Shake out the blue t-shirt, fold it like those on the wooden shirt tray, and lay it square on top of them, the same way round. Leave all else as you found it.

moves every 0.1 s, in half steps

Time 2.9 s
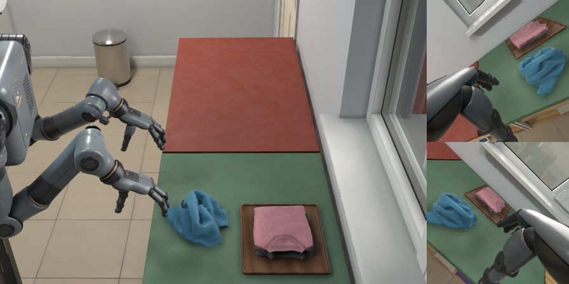C536 R450751523501600499599499513096t517487622i529606624m506607625r482607621e358759523 L442761606500600500401500486096t517513622i529394623m506393625r482393621e346759628

hold
B500500503
B501500511
B503500523
L500500503 B504500536
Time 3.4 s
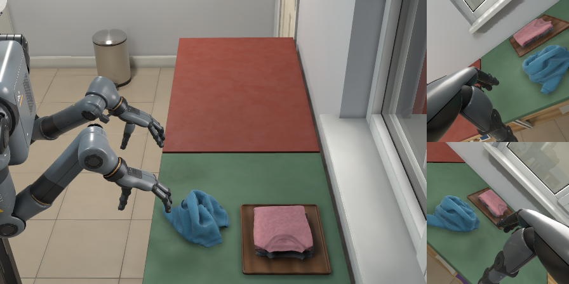C536 R453751528501600500599499517096t517487622i529606624m506607625r482607621e360759524 L441761610500600500402500482096t517513622i529394623m506393625r482393621e345759629

R501500504 B505500546
R501500504 B505500555
B506500562
L499500501 B507501569
L499500501 B508501574
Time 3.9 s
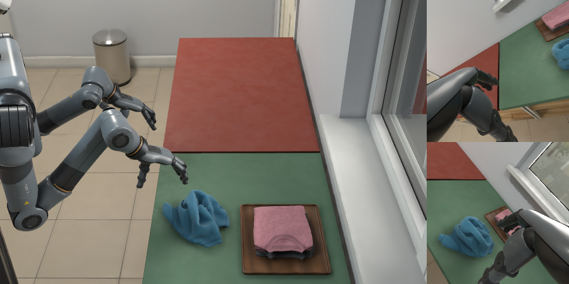C536 R462751555501600500592499538096t517487622i529606624m506607625r482607621e372759530 L432761633500600500408500461096t517513622i529394623m506393625r482393621e335759629

B509501578
R500500503 B509501579
B508501579
B508501578
B508501575
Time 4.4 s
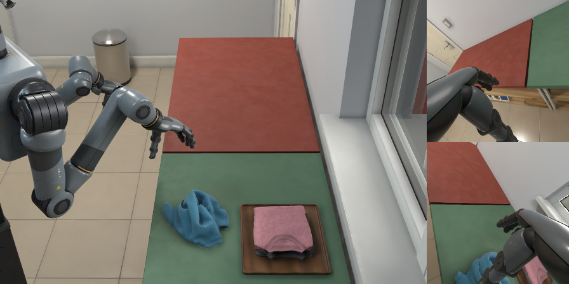C536 R465751593501600500577500564096t517487622i529606624m506607625r482607621e386759542 L413761659500600500423500436096t517513622i529394623m506393625r482393621e322759627

B507501570
B507501563
B506500555
B505500545
R500500497 B504500536
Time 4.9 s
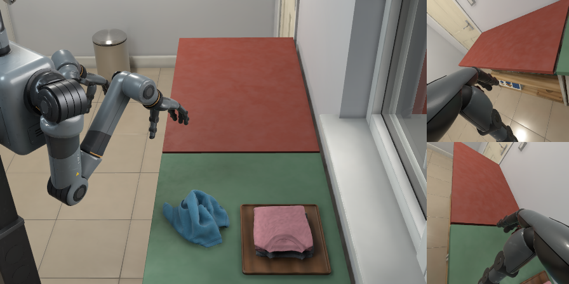C536 R460751620501600500562500578096t517487622i529606623m506607625r482607621e394759554 L396761673500600500439500421096t517513622i529394623m506393625r482393621e312759622

B503500525
L503500497 B501500514
R502500496 B503500504
B514500500
R503500500 B529500499
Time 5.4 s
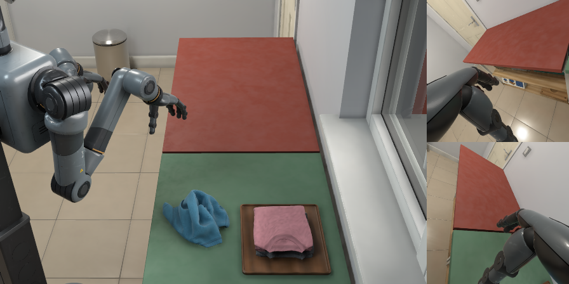C536 R460750625501600501559499581096t517487622i529606624m506607625r482607621e397759559 L394761677500600501442501419096t517513622i529394623m506393625r482393621e312759622

B543500499
B552500499
B555500499
L501500501 B552500499
B544500499
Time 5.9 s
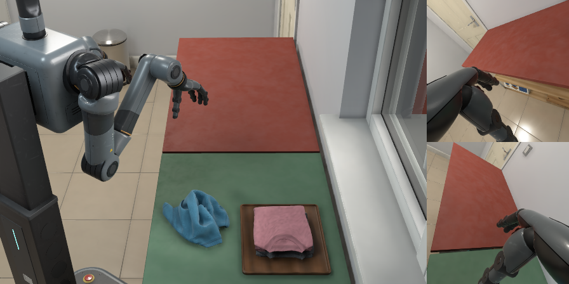C536 R477752650501600500559500581096t517487622i529606623m506607625r482607621e412759580 L412762701500600500442500419096t517513622i529394623m506393625r482393621e328759644

B531500499
B515500499
B504500496
B500500489
B501500478
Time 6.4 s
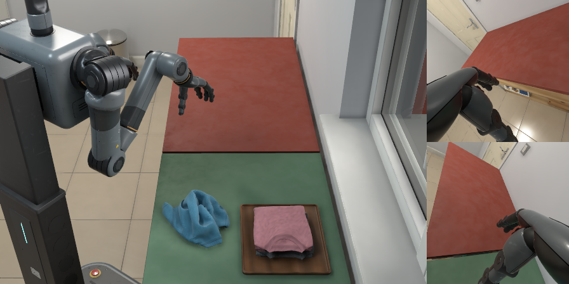C536 R481751651501600500561499579096t517487622i529606623m506607625r482607621e417759586 L417761703500600500440500420096t517513622i529394623m506393625r482393621e333759651

B502500467
R506502503 B504500458
L504502502 B505500450
R500500497 B505500442
L500498497 B505500435
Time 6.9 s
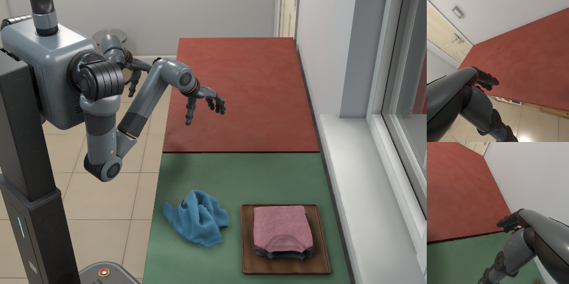C536 R490751632501600500574500567096t517487622i529606623m506607625r482607621e415759581 L436761696500600500426500432096t517513622i529394623m506393625r482393621e343759658

L500498497 B506499429
R501500499 L501500499 B507499424
Re496498507 B507499421
B507499419
B508499418
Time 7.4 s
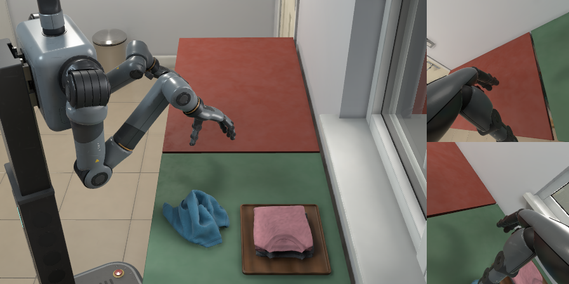C536 R496751600501600499590500543096t517487622i529606623m506607625r482607621e409759573 L463761676500600500410500456096t517513622i529394623m506393625r482393621e362759667

B508499418
B507499420
B506499424
B506499429
B506499434
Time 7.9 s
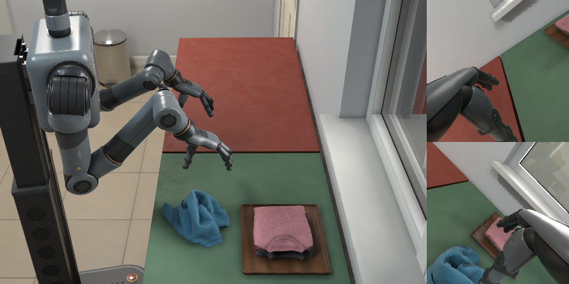C536 R492751567501600499599500516096t517487622i529606623m506607625r482607621e401759566 L482761650500600500401500483096t517513622i529394623m506393625r482393621e383759670

B506499441
B505500448
B504500457
R500498503 B503500466
B502500476
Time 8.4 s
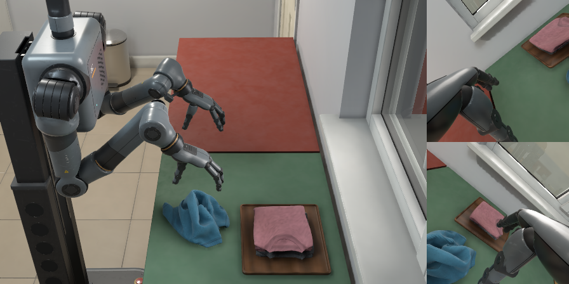C536 R486751549500600499600500499096t517487622i529606623m506607625r482607621e395759563 L490761632500600500400500500096t517513622i529394623m506393625r482393621e397759668

L497500503 B501500486
R500500503e499502493 L498500504
hold
hold
hold
hold
